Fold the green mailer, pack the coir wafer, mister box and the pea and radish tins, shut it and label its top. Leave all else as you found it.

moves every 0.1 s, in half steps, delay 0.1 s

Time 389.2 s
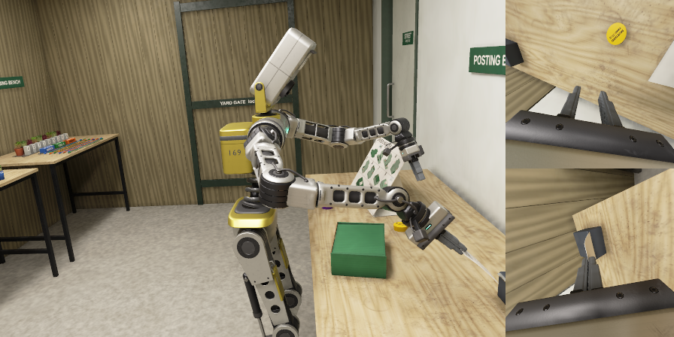C515 R613624477575564486437577512000e500577490 L646621612526590465518531593034e587588685

B468502436
L498498499 B465502430
R498500499 B464503427
L498500499 B465503427
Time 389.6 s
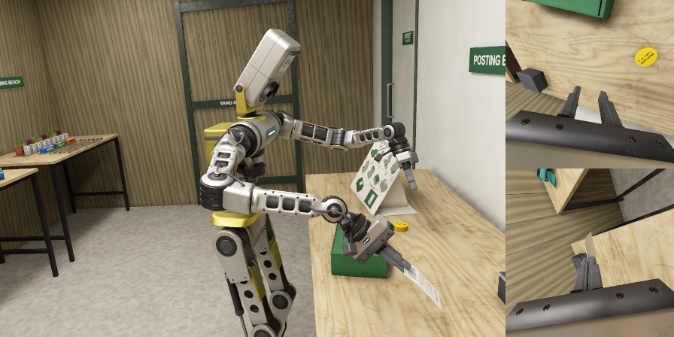C515 R567624460571564471441577524000e459577496 L627620585518590460537531588034e584588669

B466502430
B469502437
B474501447
L503500503 B480501459
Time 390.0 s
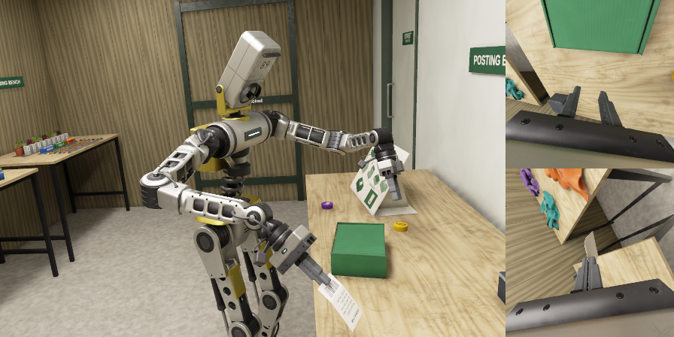C515 R522624453564564458447577535000e423577508 L605620564511590458553531579034e579588655

R504500501 B487500473
R504502501 B494500487
R507500501 L503502503
hold
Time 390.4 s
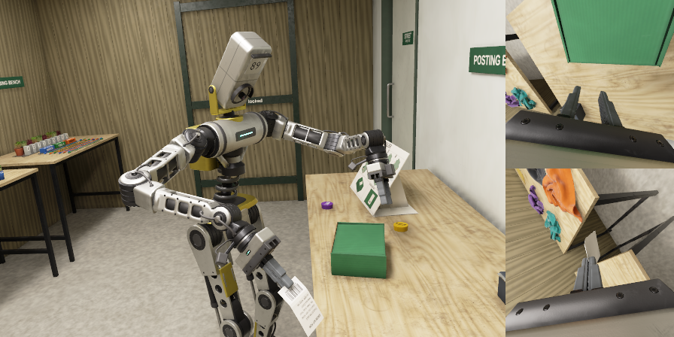C515 R510624453562564455448577538000e414577513 L599620560508590457557531576034e577588652

hold
hold
hold
hold
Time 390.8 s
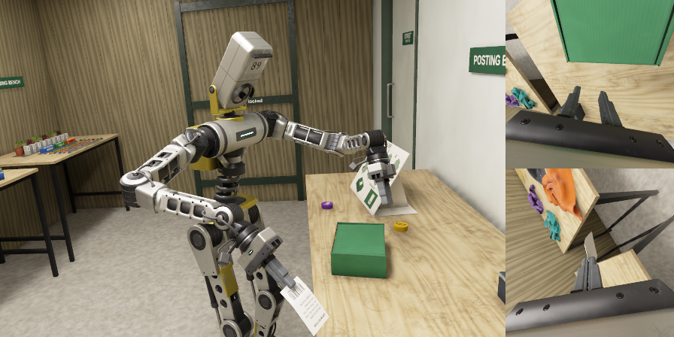C515 R511624453562564455448577538000e415577513 L599621560508590457557531576034e577588652

R522502545500498497500 L486518532520482501500
R545504590501498496500 L470534566540464502500
R555506612500498494500 L466536578547458503500
R554506610500496494500 L469532571543462502500
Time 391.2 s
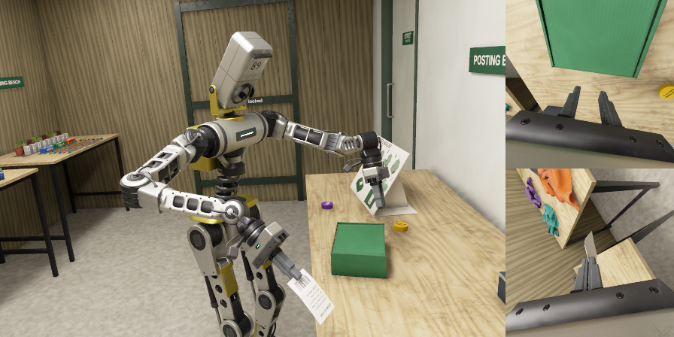C515 R519625468564562455450578537000e415579513 L594626571513597481539513591034e577588652

R552510609498494493500 L478522544530476502500
R552510609496494492500 L489510519514490502500
R552512609495494491500 L496504507504496501500
R551512608493494489500
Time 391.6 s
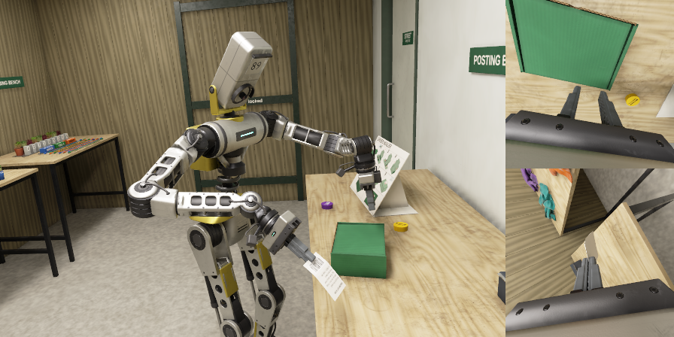C515 R530627492569558457453582533000e420588514 L591629577514599496528500596034e577589650

R551512608492492488500
R549508609492492488500
R549504609492492488500
R549502609492492488500
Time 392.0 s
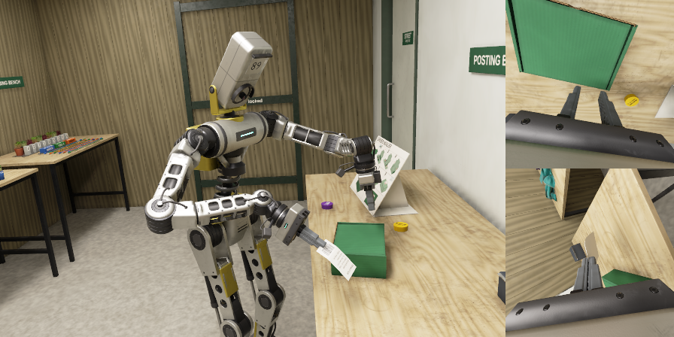C515 R541629515576549458459587526000e430603518 L591629577514599496528500596034e577589650

R549500609492492488500
R550498612492492488500e566560542
R550498612492492488500
R551500611492490488500
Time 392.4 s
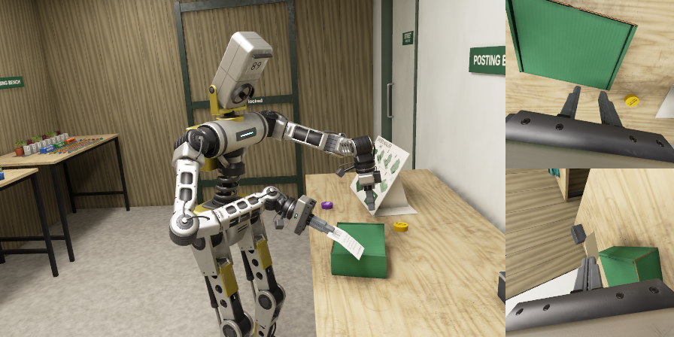C515 R552629539583539459466592518000e444616527 L591629577514599496528500596034e577589650

R551502611492490488500
R551506608492488485500
R548522598492482478500
R543534583492478475500e516522540
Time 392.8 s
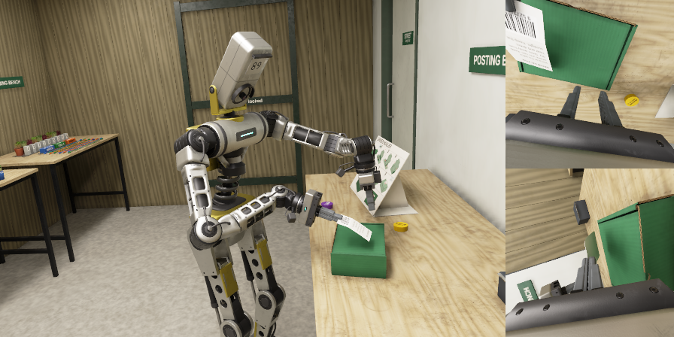C515 R564630561590526466476597509000e455626540 L591629578514599496528500596034e577589650

R526528553496482483500
R511514525498490493500
R502506507500496497500 L500500500
R500502500
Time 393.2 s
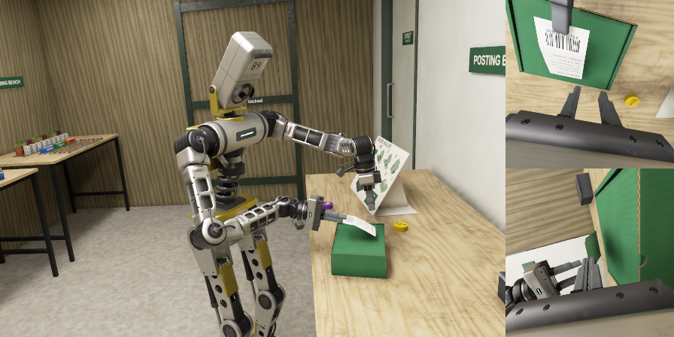C515 R567634569595517473483598505000e456627543 L591629577514599496528500596034e577589650

hold
hold
hold
hold
R497516500500502500500
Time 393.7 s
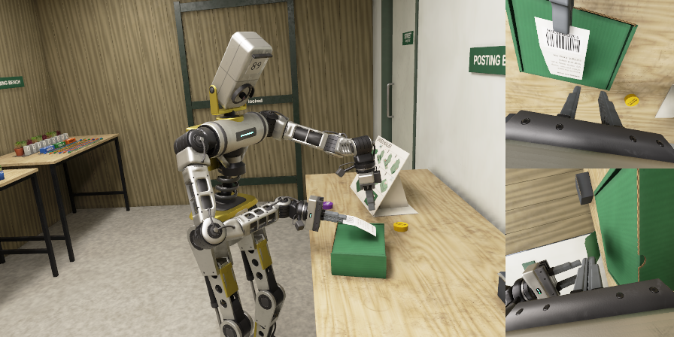C515 R567634569595517473483598505000e456627543 L591629577514599496528500596034e577589650

R494534500 L498502496
R493542502500502500500 L494512479500500503500
R494540500500504500500 L489524460502500504500
R496540502 L487530450502502504500
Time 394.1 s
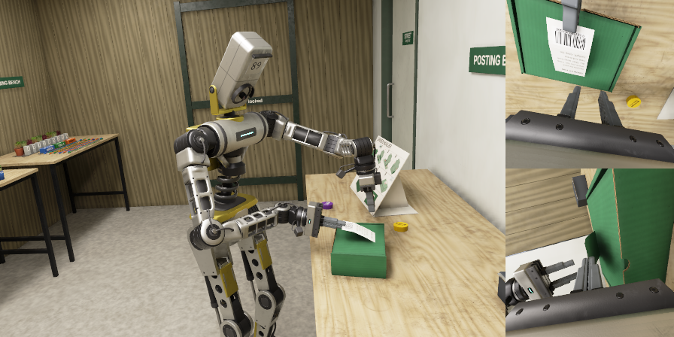C515 R566642569594517471483598505000e454629546 L590632573513599496528500596034e575589646

R499534502 L487532450500502506500
R499520502 L489538457502500507500
L491546464502500507500
L494552479502500507500
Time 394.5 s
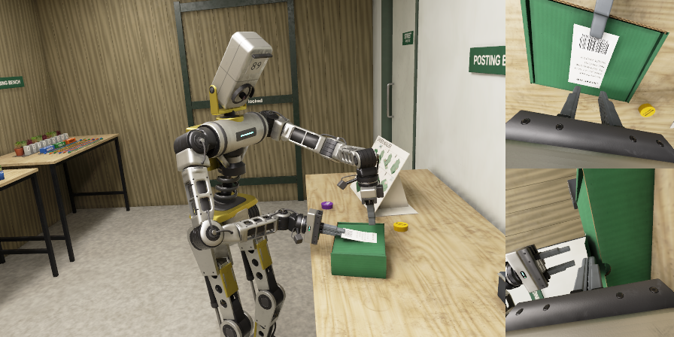C515 R566647569594517471483598505000e453630548 L588640564508600498529500596034e570591636

L496554492501500508500
L498542499500500506500
L500526500
L500518500
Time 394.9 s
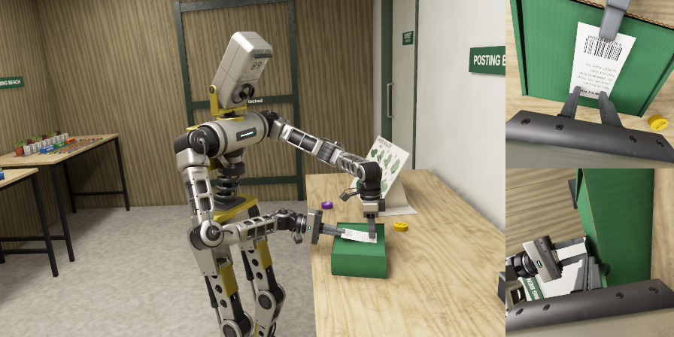C515 R566647569594517471483598505000e453630548 L587649563504600499528500596034e567593633

L500516500
hold
hold
hold
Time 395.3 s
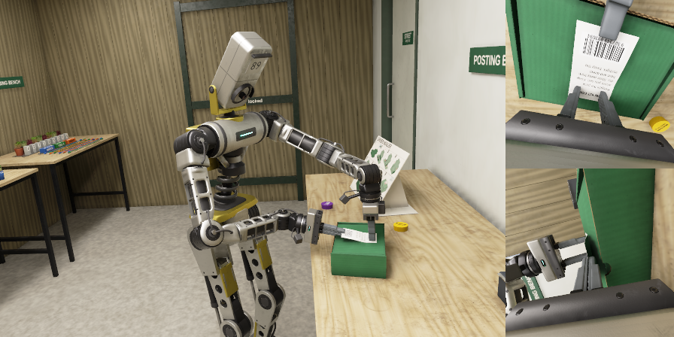C515 R566647569594517471483598505000e453630548 L587650563504600499528500596034e567594633

R500502500500500500512
hold
hold
hold
R489500504 L500510500
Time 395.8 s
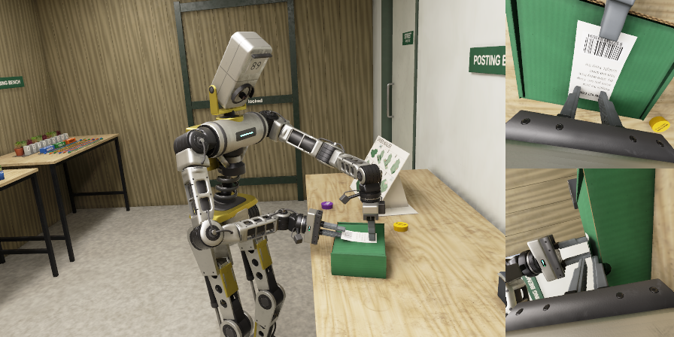C515 R566647569594517470484599505012e453630548 L587650563504600499528500596034e567594633

R469500508
R452500514 L503512500
R450500513e465500492
R457492514 L500502500
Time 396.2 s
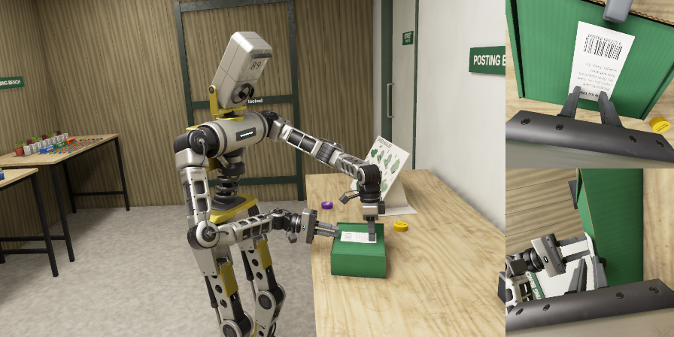C515 R559647571594517471483598505012e447630547 L587650563504600499529500596034e567594633

R463478510 L499488502e508492506
R467466509 L485480506e511494515
R467464509 L463484510e509506521
R475472508 L458506512
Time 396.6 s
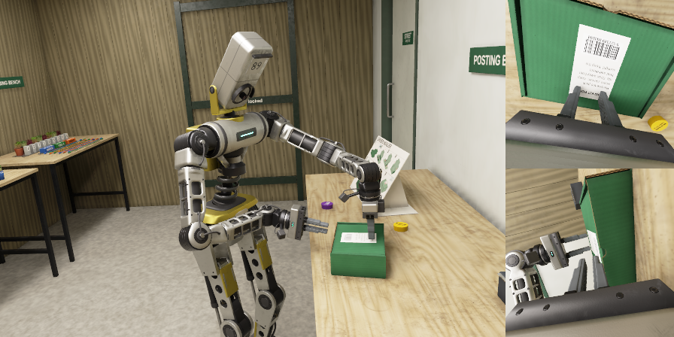C515 R550641574594517471483598505012e441630545 L585648563504600499528500596034e568594636

R489486504 L478524508
L496528502
hold
L498502499
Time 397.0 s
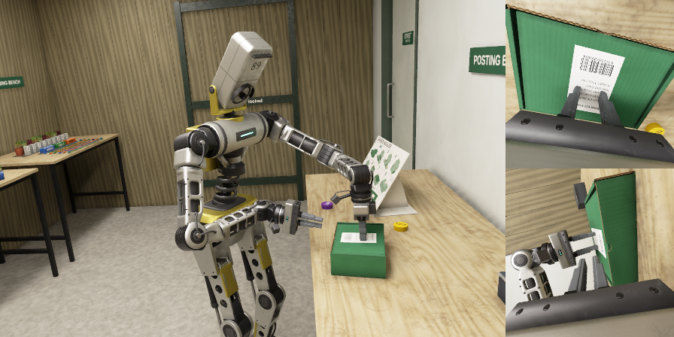C515 R548639575594517471483598505012e440629545 L580650565504600499528500596034e568596637

L497488500
L482480503
L461484509
L458506512
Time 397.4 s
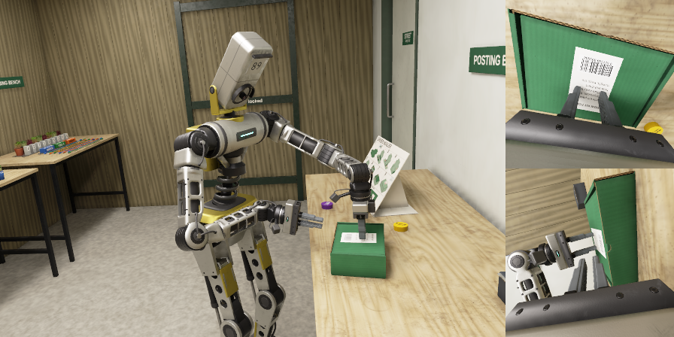C515 R548639575594517471483598505012e440630545 L577648565504600499528500596034e569597638

L479524506
L496526502
L500514500
L499502502
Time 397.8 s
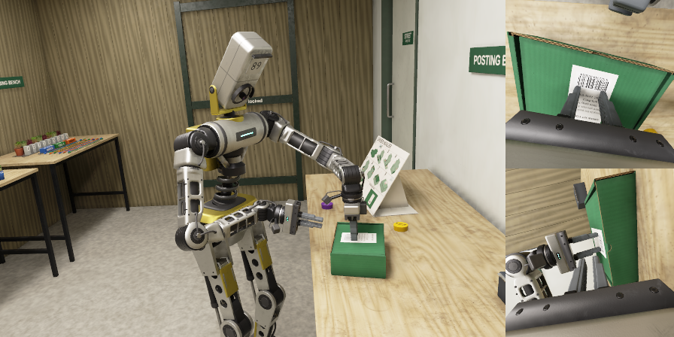C515 R548639575594517471484599505012e440629545 L573651567504600499528500596034e568599639

L496488502
L483480504
L463484510
L460506511
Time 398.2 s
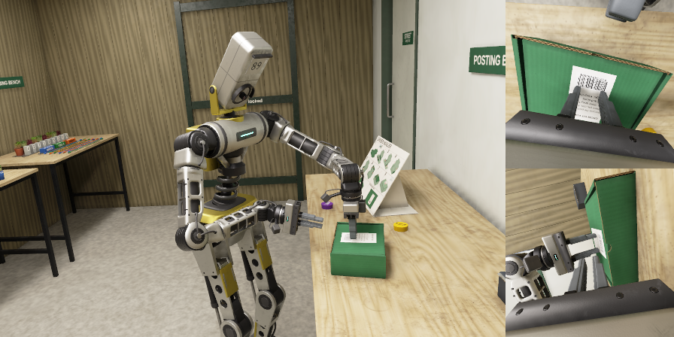C515 R548639575594517471483598505012e440630545 L571648568504600499528500596034e568599641

L479526506
L496526502
L500514500
hold
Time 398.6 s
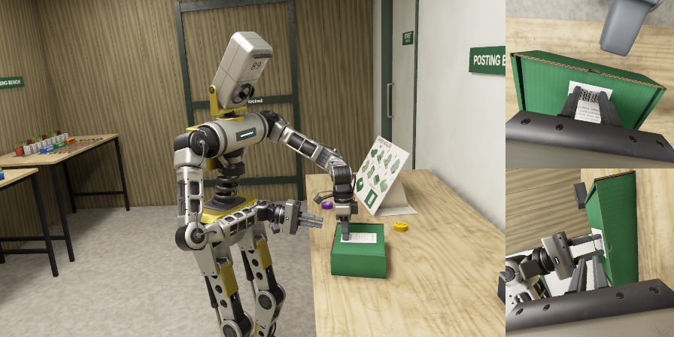C515 R548639575594517471484599505012e440629545 L567651569504600499528500596034e567601641

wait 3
R501502498
hold
hold
R501500498
hold
R500496494500500500529 L499504502500500500505
R488482477 L496472507e512484507
